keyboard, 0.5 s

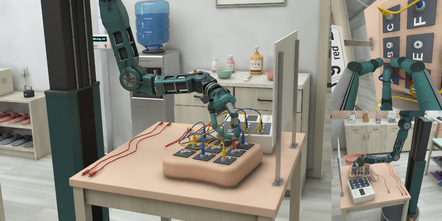R 207 432 1384, 29 79 -54, -28 61 74, 17, tips 0 -17 152, 15 9 152, -15 8 152. Base. Camera 552, -1 24 97, 100 4 0

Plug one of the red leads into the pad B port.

> f18 s3 e2
